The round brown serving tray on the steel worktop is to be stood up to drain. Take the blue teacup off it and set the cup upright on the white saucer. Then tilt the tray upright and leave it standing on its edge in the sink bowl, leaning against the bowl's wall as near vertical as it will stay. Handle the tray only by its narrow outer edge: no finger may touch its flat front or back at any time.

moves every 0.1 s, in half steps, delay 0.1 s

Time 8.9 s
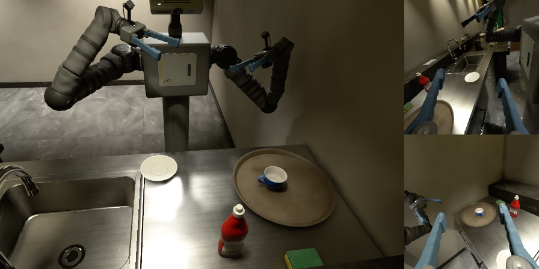C538 R477577473590525464463501407124e375622460 L546608510419520445456542579124e601677558

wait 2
L499500496502500500500
L498500491505500503500e501498490
L495500486511502505500e501496480
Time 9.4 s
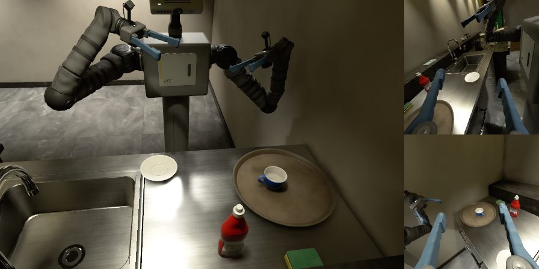C538 R477577473590525464463501407124e375622460 L546608510419520445456542580124e601677558

L493500480516502508500e502496469
L488498472520502509500e501492463
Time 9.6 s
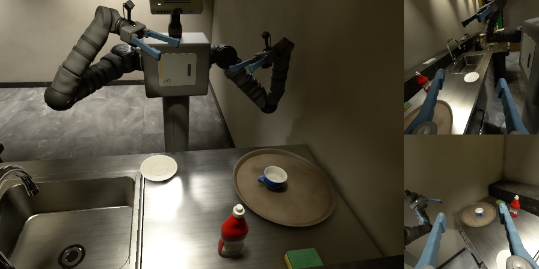C538 R477577473590525464463501407124e375622460 L546608509418520446456539581124e601677557

L484498467524500510500e501490457
L481500460530500512500e503486449
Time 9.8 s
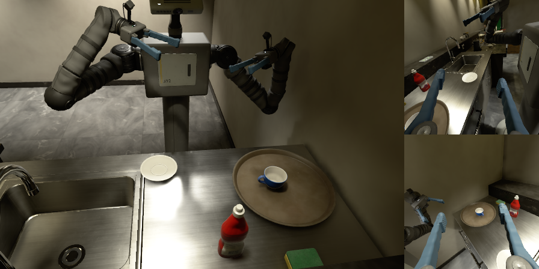C538 R477577473590525464463501407124e375622460 L545608507418521447456535583124e601676553

L476500455534500513500e500484442
L471502449540500512500e500478436
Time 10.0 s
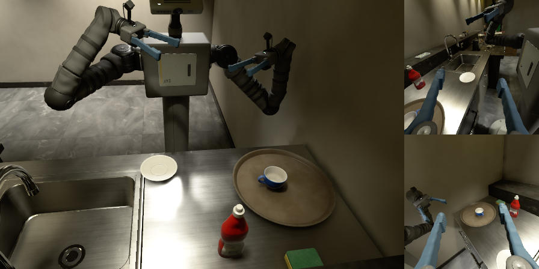C538 R477577473590525464463501407124e375622460 L543607503417523450455524586124e602675549

L464502446543498511500e501474432
L459504442548496508500e500468428
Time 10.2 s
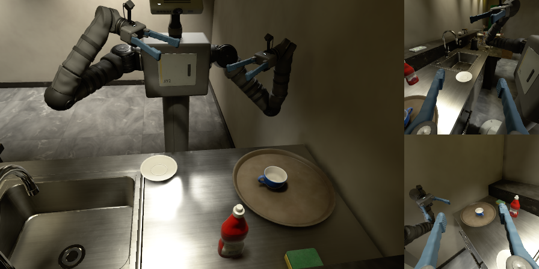C538 R477577473590525464463501407124e375622460 L541608498415525453454512588124e602673543

L453506441550494506500e498462425
L447508439553492503500e499456423
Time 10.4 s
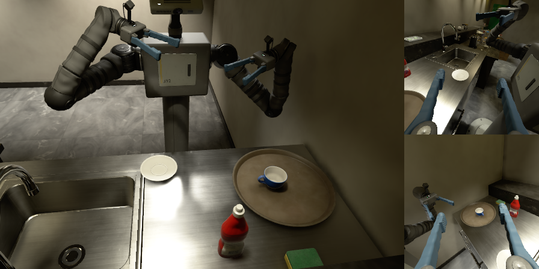C538 R477577473590525464463501407124e375622460 L537608493415530456454497589124e602670537

L444512436553488501500e497450423
L442516436554484497500e496444425
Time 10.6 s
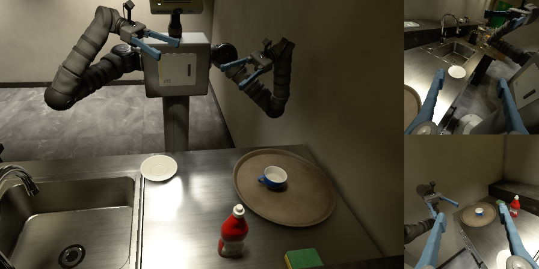C538 R477577473590525464463501407124e375622460 L533609488415535461452482586124e602666530

L439522437555478493500e494440426
L439526437554474489500e493434428
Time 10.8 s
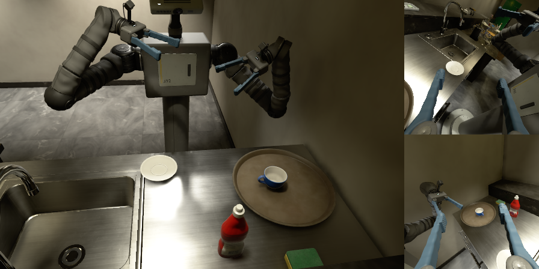C538 R477577473590525464463501407124e375622460 L527610482417542464449468580124e602661523

L441530438553468487500e492428432
L445536439550464484500e493424438
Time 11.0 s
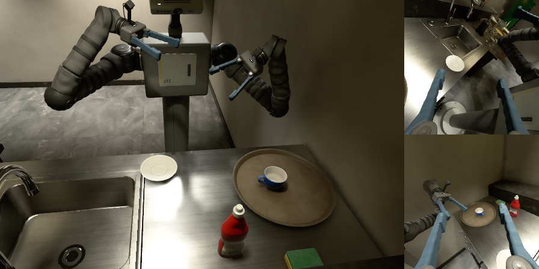C538 R477577473590525464463501407124e375622460 L523612478420549466444459572124e601656517

L453540443546458481500e491422444
L461542443542454480500e492422451
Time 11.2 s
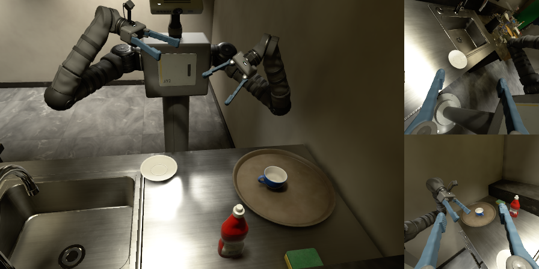C538 R477577473590525464463501407124e375622460 L517615471427560468434450555124e600649511

L471544445536450478500e491420454
L481544446530448479500e491420463
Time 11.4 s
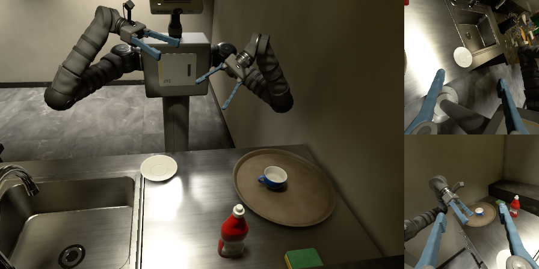C538 R477577473590525464463501407124e375622460 L513619466436570468424448539124e600642506

L491544446524446477500e492422467
L501542447520444478500e492424473
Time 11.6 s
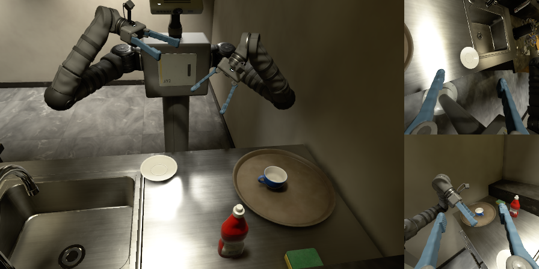C538 R477577473590525464463501407124e375622460 L511623461446577466416450521124e599635502

L510540451516444479500e491426479
L518534453509446480500e492432483
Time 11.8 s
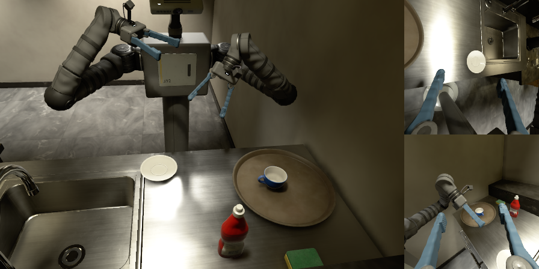C538 R477577473590525464463501407124e375622460 L511627456458583464410456503124e598628499

L523530456504450483500e493436488
L527524459502454484500e494442492
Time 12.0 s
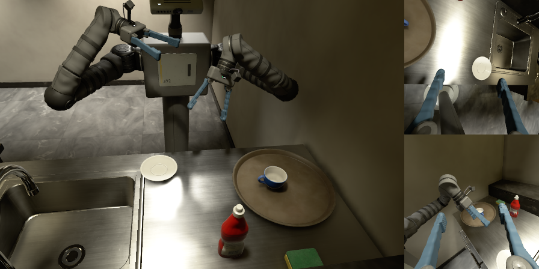C538 R477577473590525464463501407124e375622460 L512630452470587461409462485124e597621498

L530520464500458485500e495448495
L528516470499464487500e495456497
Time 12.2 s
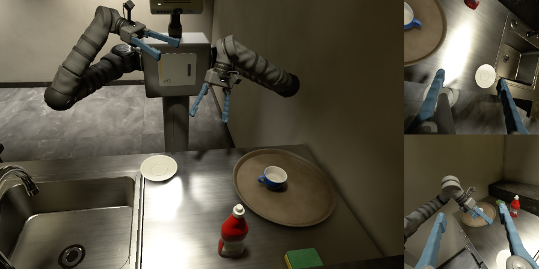C538 R477577473590525464463501407124e375622460 L514633448480589458410467471124e596616497

L527512476497470489500e495464497
L522508479498476493500e496470499
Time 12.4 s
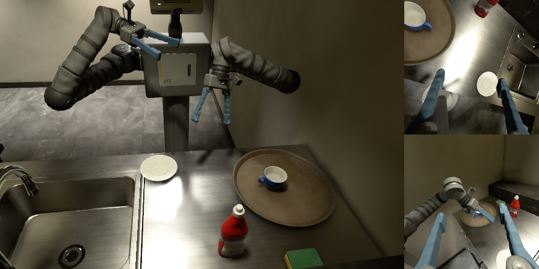C538 R477577473590525464463501407124e375622460 L517634445489589456413470461124e596612496

L518506486497482495500
L513502491497488495500
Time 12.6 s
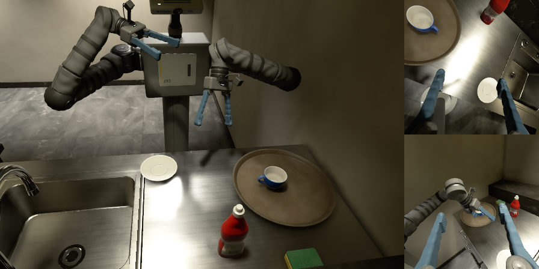C538 R477577473590525464463501407124e375622460 L519635443495589455416472454124e596609496

L507502496499494498500
hold
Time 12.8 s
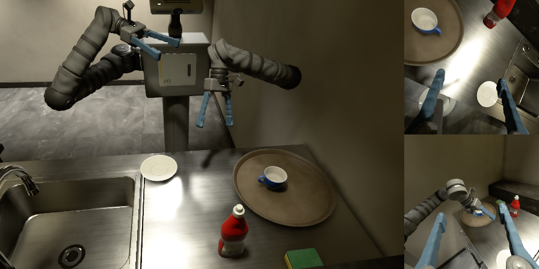C538 R477577473590525464463501407124e375622460 L520636442498589454417473451124e596608496

hold
hold
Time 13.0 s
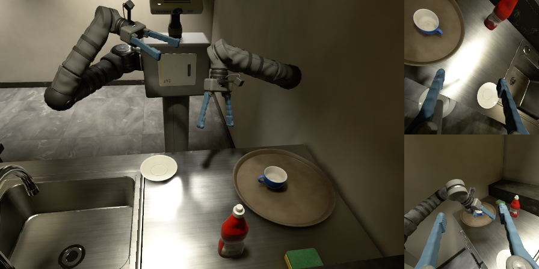C538 R477577473590525464463501407124e375622460 L521636442499589454418473450124e595607496

L533524486501488490500e508480510
L567550472499474481500e513464516
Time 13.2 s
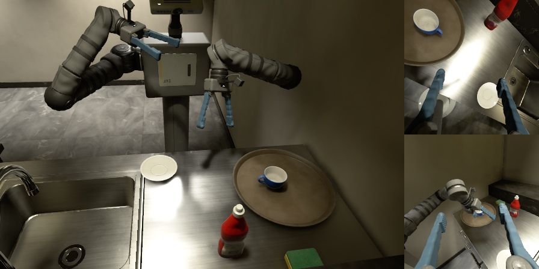C538 R477577473590525464463501407124e375622460 L521636442499589454418473450124e595607496

L598566463499464473500e515450522
L608568465499464473500e512454519
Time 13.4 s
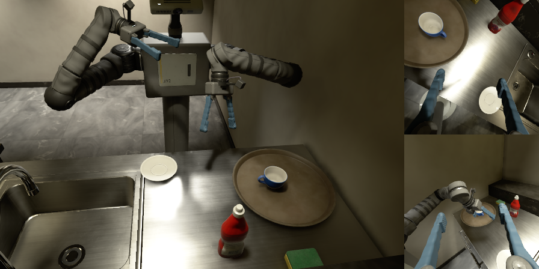C538 R477577473590525464463501407124e375622460 L525639440506589454420477445124e596605497

L611564468501464473500e506454516
L613564471501466473500e501456513
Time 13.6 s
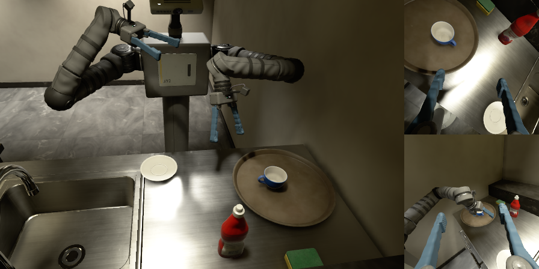C538 R477577473590525464463501407124e375622460 L535646436519587455425484436124e598600499

L616564474501466473500e498462510
L617564476498468475500e496464507
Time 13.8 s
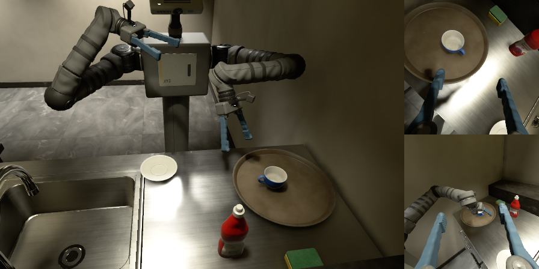C538 R477577473590525464463501407124e375622460 L545652434531586459431490428124e598597501

L619562476498470477500e497476505
L615556479499474479500
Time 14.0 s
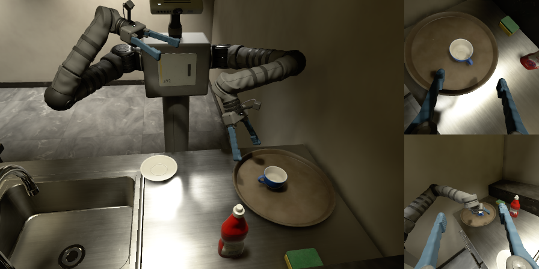C538 R477577473590525464463501407124e375622460 L555657431541583462438495421124e598594501

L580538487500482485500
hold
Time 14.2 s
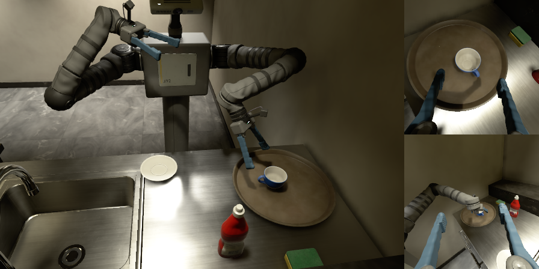C538 R477577473590525464463501407124e375622460 L566663429550580466445498416124e598592502

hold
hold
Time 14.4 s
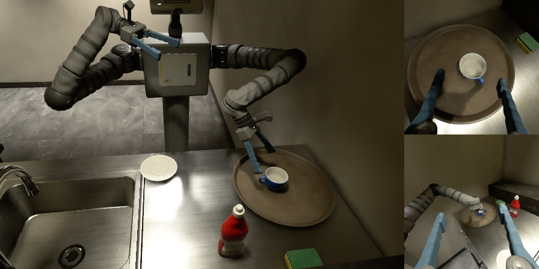C538 R477577473590525464463501407124e375622460 L571665429554578468449500414124e598593502

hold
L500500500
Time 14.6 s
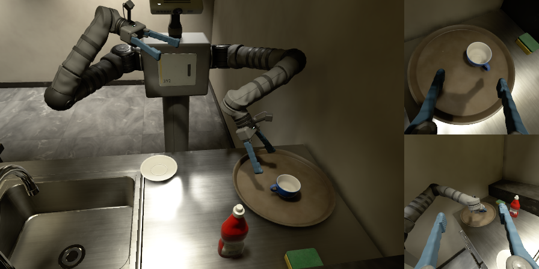C538 R477577473590525464463501407124e375622460 L571665429554578468449500414124e598593502

L509502490
L531510469
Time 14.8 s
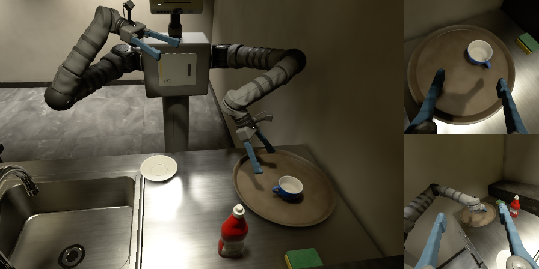C538 R477577473590525464463501407124e375622460 L571665429554578468449500414124e598593502

L555518446
L569522433
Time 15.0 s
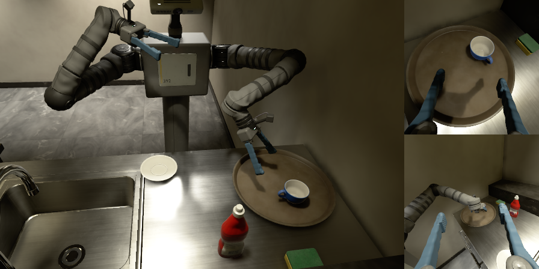C538 R477577473590525464463501407124e375622460 L572665427554578468449500414124e598594502

L563518438
L539512460
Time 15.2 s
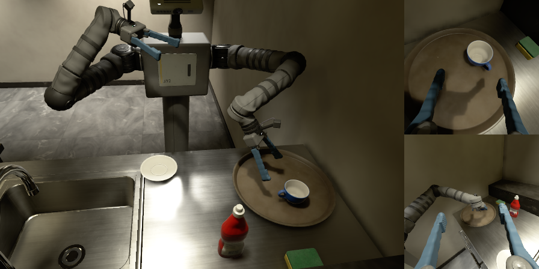C538 R477577473590525464463501407124e375622460 L579667421554578468449500414124e598596501

L517504484
hold
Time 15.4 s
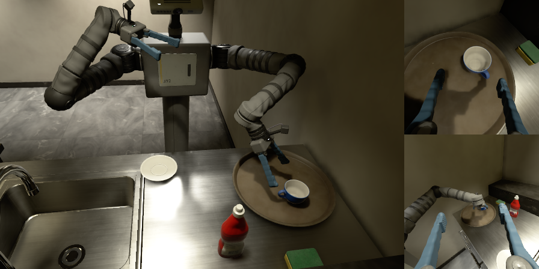C538 R477577473590525464463501407124e375622460 L583669417554578468449500414124e598598501

hold
L481462510
